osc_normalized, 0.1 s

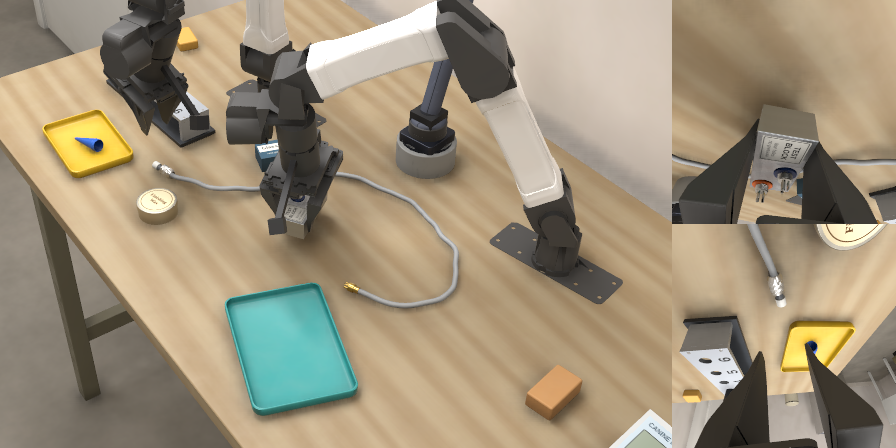R 324 -297 97, 3 -42 -90, 100 5 1, 40. L 297 -12 43, -23 -14 -96, 40 -92 4, 45. Camera 1099 814 1013, -56 -52 -65, -68 73 1

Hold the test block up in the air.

[0.000, 0.000, 0.000, 0.000, 0.000, 0.000, -0.06, 0.043, -0.096, 0.022, -0.159, -0.027, 0.018, 0.08]
